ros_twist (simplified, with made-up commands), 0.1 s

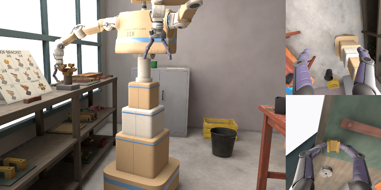R 106 -744 850, 0 0 -100, -55 84 0, 29, tips 0 -23 146, 0 22 146. L 410 273 1066, 0 0 -100, 0 -100 0, 126, tips 0 75 146, 0 -74 147. Base. Camera 1616 779 1078, -89 -43 -17, -44 90 1

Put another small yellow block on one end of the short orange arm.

right_twist: {linear: {x: 0.000, y: 0.000, z: 0.000}, angular: {x: 0.00, y: 0.00, z: 0.00}}
right_gripper: {position: 0.012}
right_thumb: {thumb_x: 0.000, thumb_y: 0.037, thumb_z: -0.023}
right_index: {index_x: 0.000, index_y: -0.038, index_z: -0.043}
left_twist: {linear: {x: 0.000, y: 0.000, z: 0.000}, angular: {x: 0.00, y: 0.00, z: 0.00}}
left_gripper: {position: 0.126}
left_thumb: {thumb_x: 0.000, thumb_y: 0.000, thumb_z: 0.000}
left_index: {index_x: 0.000, index_y: 0.000, index_z: 0.000}
cmd_vel: {linear: {x: 0.000, y: 0.000}, angular: {z: 0.00}}
